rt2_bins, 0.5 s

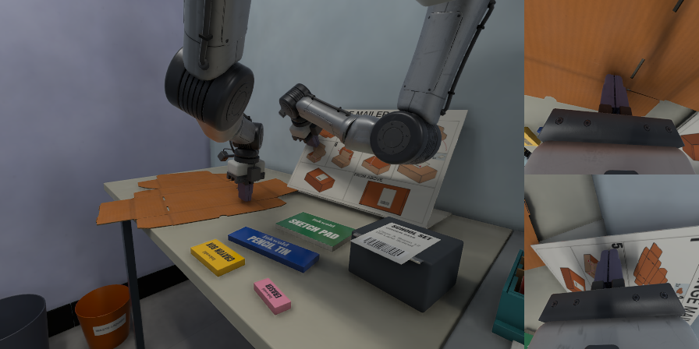R 439 -360 162, 12 -68 -73, -6 -73 68, 0. L 481 -105 24, 10 -1 -100, -11 -99 0, 0. Base. Camera -85 368 260, 70 -67 -23, -69 -72 1

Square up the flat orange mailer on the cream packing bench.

0 127 128 127 128 128 128 241 121 129 113 129 131 129 241 128 128 128
